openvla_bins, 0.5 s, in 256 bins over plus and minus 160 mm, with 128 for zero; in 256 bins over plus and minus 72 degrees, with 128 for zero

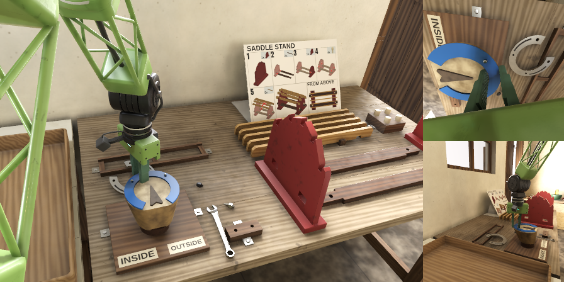R -177 93 854, -7 81 58, -66 -48 59, 23. Base. Camera 692, 7 -82 -57

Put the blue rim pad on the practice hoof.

128 128 128 128 128 128 93 128 128 128
